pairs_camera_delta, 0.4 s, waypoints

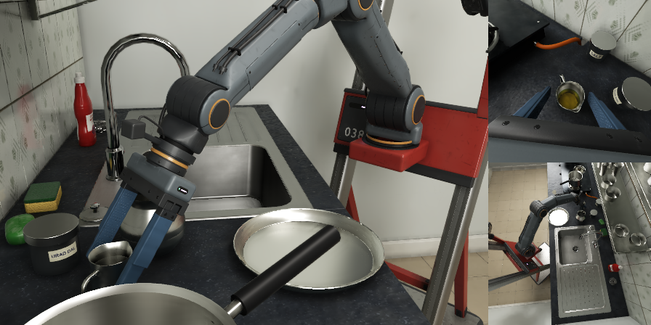R -196 154 650, -47 88 -6, -62 -28 73, 94. Camera 451, 0 -93 -36

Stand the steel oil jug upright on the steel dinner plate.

position x=-9 y=+16 z=-1 rotation rx=-0.1 ry=-0.1 rz=+0.1
